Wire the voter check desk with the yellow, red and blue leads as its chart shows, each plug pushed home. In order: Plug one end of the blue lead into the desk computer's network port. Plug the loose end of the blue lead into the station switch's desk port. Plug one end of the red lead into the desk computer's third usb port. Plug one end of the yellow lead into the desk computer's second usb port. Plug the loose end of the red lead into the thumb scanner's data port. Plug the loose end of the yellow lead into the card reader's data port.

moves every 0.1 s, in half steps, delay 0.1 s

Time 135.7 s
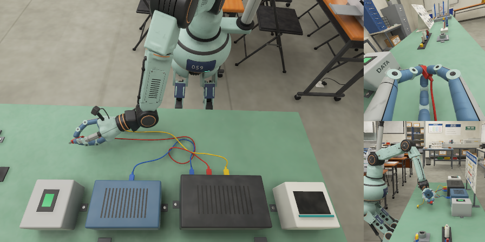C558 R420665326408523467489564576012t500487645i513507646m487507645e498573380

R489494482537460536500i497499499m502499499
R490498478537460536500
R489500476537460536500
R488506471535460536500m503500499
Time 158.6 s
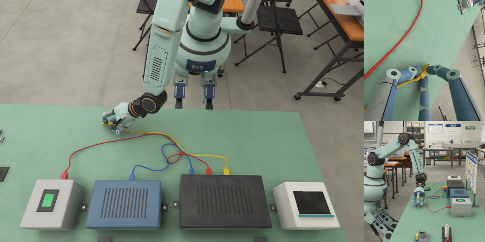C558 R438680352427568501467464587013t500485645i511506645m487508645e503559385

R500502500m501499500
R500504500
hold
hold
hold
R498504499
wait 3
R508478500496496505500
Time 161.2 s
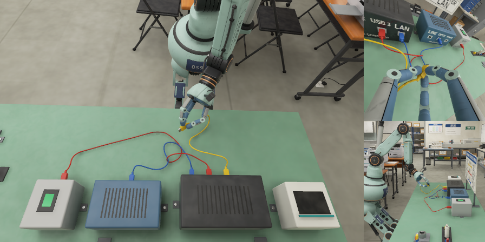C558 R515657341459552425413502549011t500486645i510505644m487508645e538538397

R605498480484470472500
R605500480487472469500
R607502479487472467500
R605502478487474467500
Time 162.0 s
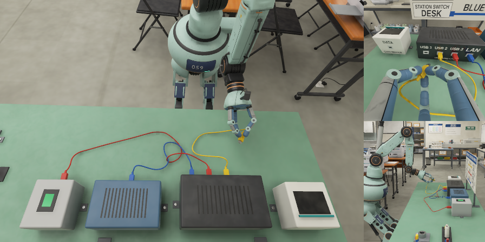C558 R564657333516540410414551507011t500486645i510505644m487508645e548545392

R602514467494474458500
R599520464495472456500
R595524458495470455500
R584534451497472455500
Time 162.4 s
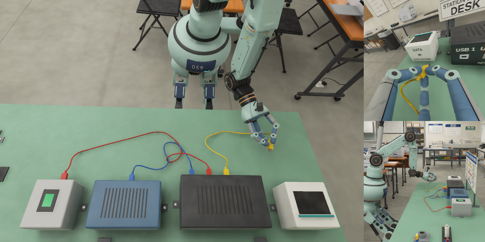C558 R587659326544527414434575490011t500486645i509505644m487508645e553556385

R572544443496474457500
R544542451495480467500
R517534464496488478500
R503522478499494489500t500502499
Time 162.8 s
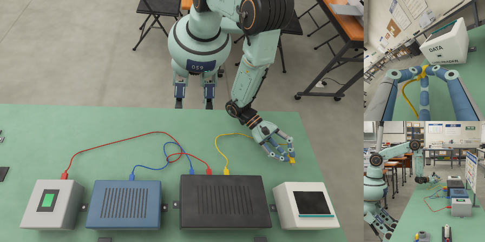C558 R604667316565509424463590478011t500486645i509505644m487508645e555575376

R499510489499498496500m500498500
R497502495
hold
Rm501498499
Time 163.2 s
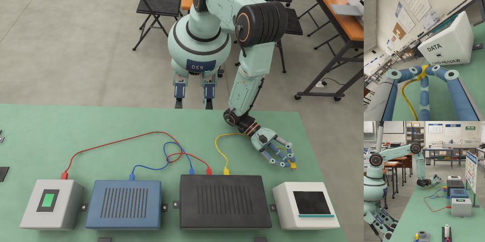C558 R604669314567504426468592477011t500486645i509505644m487508646e554581374

Rm502498499
hold
hold
R501506484501502502500
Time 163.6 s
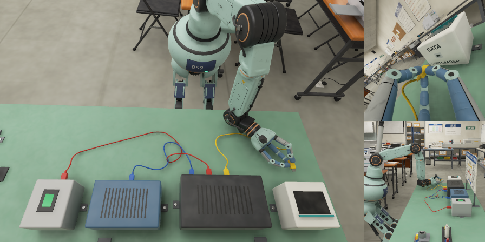C558 R604669313567504426468592477011t500486645i509505644m487508646e554581374

R500510466503506505500
R500508465503506505500
R500506473503506505500
R499504483
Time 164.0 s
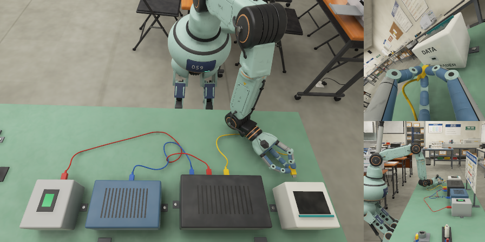C558 R604671309565507424466591478011t500486645i509505644m487508646e554582373

R500502492501502502500
hold
R500500500
hold
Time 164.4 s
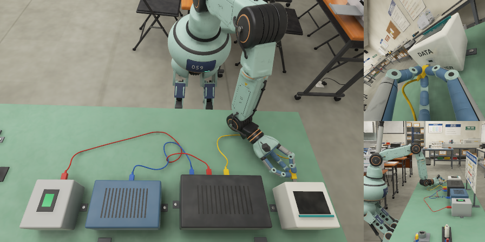C558 R604671305563509423463591480011t500486645i509505644m487508646e555582374

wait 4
R498498493498502499500
R495496488499504498500
R500500487499504498500
R505504489
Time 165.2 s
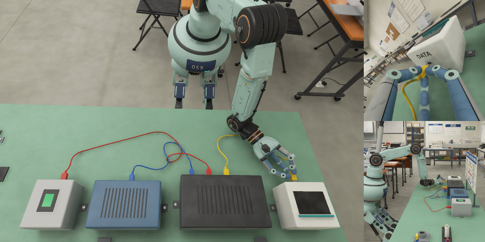C558 R604671304562508422464591481011t500486645i509505644m487508646e555582373

R507504492
R504502495500502500500
R501500496501510502500
R501500496501520502500
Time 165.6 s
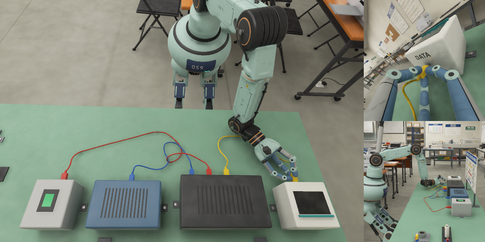C558 R605672302560508421463591481010t500486645i509505644m487508646e556583373

R502498499501534504500
R503498503500542506500
R501498502501536504500
R500500500501526502500
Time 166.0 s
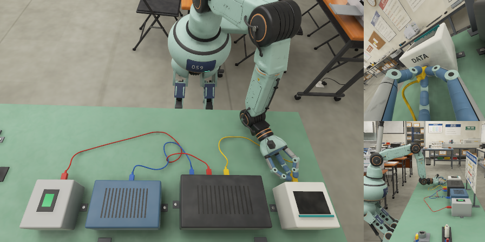C558 R605671302539510408457590491010t500486645i509505644m487508646e564582377

R500500500501514502500
hold
hold
R500502500504500499500i498500499m504498498
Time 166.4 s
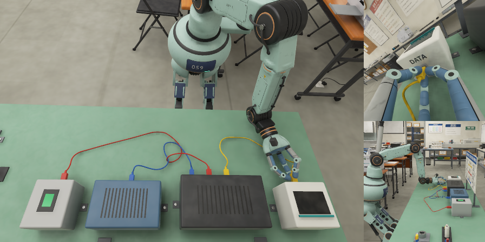C558 R604671302531511406455589496010t500486645i509505644m487508646e569581379

R502502501506500500500t500506498i494497497m509495496
R501502496t500509496i490494494m513492493
R503502490502500501500t500509496i491495495m512492493
R503500484t500512494i489493493m515490490
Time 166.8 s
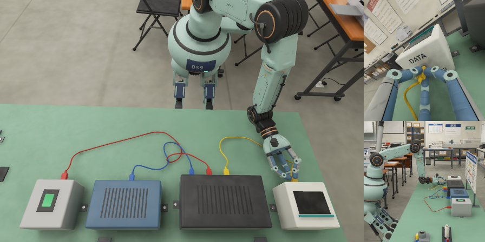C558 R604672302531513406455589498006t500487645i506504643m489508645e569580379

R502500480t500514493i486492491m518488488
R502500480t500516491i486491489m520486485
R501500482t500519489i484490487m523484482
Rt500521488i482489485m525483480
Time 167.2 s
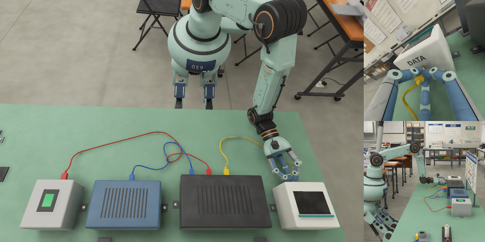C558 R604672299531514406455589499002t500488644i502502640m491508644e568580379

Rt500521487i482489485m526482479
Rt500521487
hold
R505500491
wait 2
R505500489
R506500487
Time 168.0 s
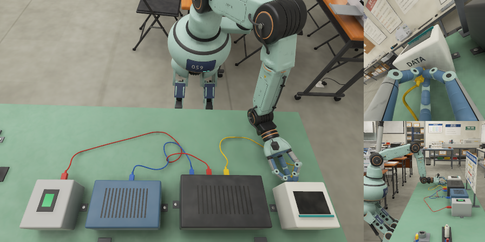C558 R604672299531514406455589499001t500489644i502502640m492509644e568581379

R504500487
R504500487
R506500487
hold
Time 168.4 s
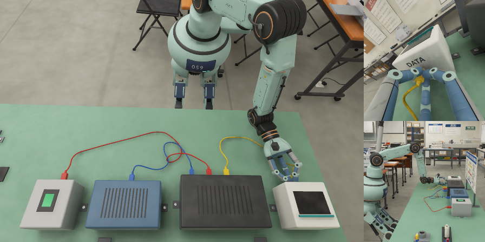C558 R604672298531514406455589499001t500489644i502502640m492509644e568581378

hold
R504500493t500516491i487491490m519484485
R505500497t500513494i491493494m516487489
Rt500508496i496497498m511490493
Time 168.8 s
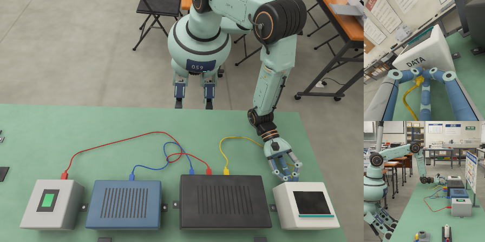C558 R604672298531514406455589499002t500489644i502502640m492509644e568581378

Rt500499500i507503503m500496499
Rt500492502i514507506m493501502
Rt500491502i516508506m491501502
Rt500492502i511506504m491500502
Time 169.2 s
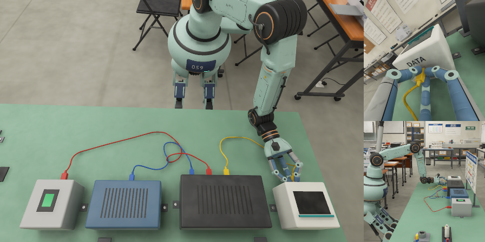C558 R605672298531514406455589499013t500484646i510506644m488510646e568581379

Rt500497501
Rm499500500
R498500499t500497500i509505502m497502500
R495496509i510505502m498502500
R494490521t500495500i512506502m496503500
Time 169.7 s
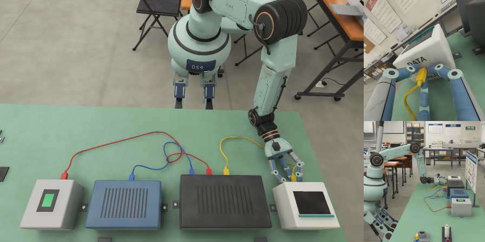C558 R605672298531514406455589499024t500479647i515509645m482510647e569581379

R489480536t500492500i511506501m493504500
R486476546i505503500
R490482532i501501500
R495492515
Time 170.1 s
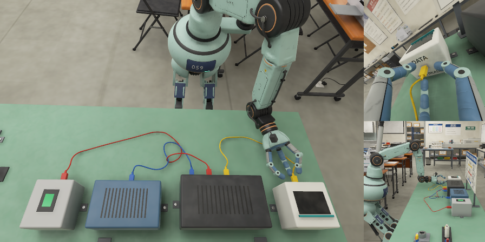C558 R603668305531514406455589499044t500471647i528516647m475515647e568575380

hold
hold
R494486521508500502500
R486470544515500507500
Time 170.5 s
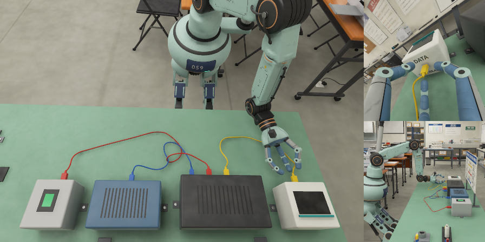C558 R602667307531514406455589499046t500469647i527516647m474515647e568574381

R482454557520500510500
R482442559525500514500t500495500i504502500m495503500
R484430554527500515500t500483500i514508500m485509500
R487428542528502511500
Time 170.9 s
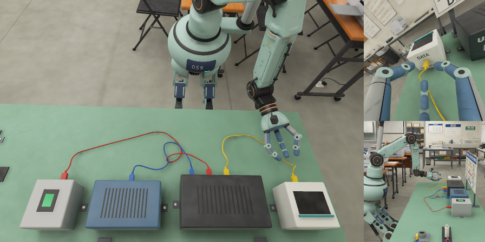C558 R598658319530529409449585511047t500468647i528516647m473516647e565555389

R490424532529502509500i510506499
R492424527527502506500
R494438519525502501500
R496460511521500500500
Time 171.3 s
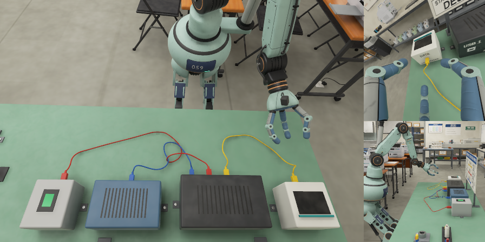C558 R596642327526549417443578528078t500453647i540523647m459524647e556533407

R499478504513500500500
R500492500506500500500
hold
hold
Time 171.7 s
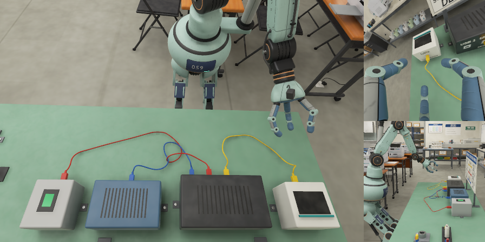C558 R595637329526557422444574536079t500452647i541524647m459524647e551527414

hold
hold
hold
hold
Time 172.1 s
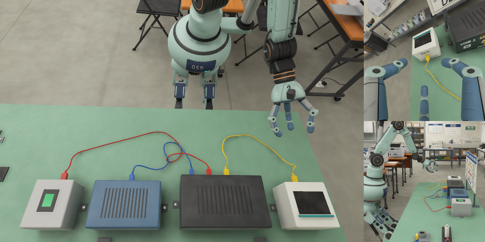C558 R595637328526557422444574536079t500452647i541524647m459524647e551527414

hold
hold
hold
hold
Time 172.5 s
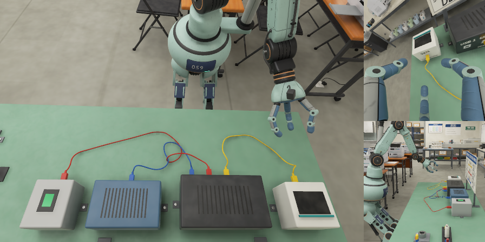C558 R595637328526557422443574536079t500452647i541524647m459524647e551527414

done
